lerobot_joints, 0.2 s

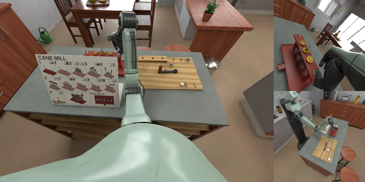R joints -16 49 95 16 -108 -16, 702 253 162, 0 1 -100, 75 67 1, 9, tips 22 36 129, 24 76 131, 8 52 90, -13 48 79. Torso joints 525. Base. Head 11 56. Camera 100 14 633, 55 11 -83, 19 -98 0
{"j1.pos": -16.0, "j2.pos": 48.6, "j3.pos": 95.0, "j4.pos": 16.3, "j5.pos": -108.3, "j6.pos": -15.7, "grip.pos": 8, "thumb_x.pos": 22.1, "thumb_y.pos": 36.2, "thumb_z.pos": 128.9, "index_x.pos": 23.6, "index_y.pos": 76.1, "index_z.pos": 130.5, "middle_x.pos": 8.0, "middle_y.pos": 52.4, "middle_z.pos": 89.7, "ring_x.pos": -13.4, "ring_y.pos": 48.1, "ring_z.pos": 79.5, "t1.pos": 524.7, "forward.pos": 0.0, "left.pos": 0.0, "turn_left.pos": 0.0, "pan.pos": 10.9, "tilt.pos": 55.9}

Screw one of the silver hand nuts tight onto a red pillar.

{"j1.pos": -16.0, "j2.pos": 49.0, "j3.pos": 95.1, "j4.pos": 16.4, "j5.pos": -108.8, "j6.pos": -15.5, "grip.pos": 8, "thumb_x.pos": 22.7, "thumb_y.pos": 36.3, "thumb_z.pos": 128.4, "index_x.pos": 23.6, "index_y.pos": 76.6, "index_z.pos": 131.2, "middle_x.pos": 8.0, "middle_y.pos": 52.5, "middle_z.pos": 89.9, "ring_x.pos": -13.5, "ring_y.pos": 48.1, "ring_z.pos": 79.5, "t1.pos": 524.7, "forward.pos": 0.2, "left.pos": 0.0, "turn_left.pos": 0.0, "pan.pos": 10.9, "tilt.pos": 55.9}
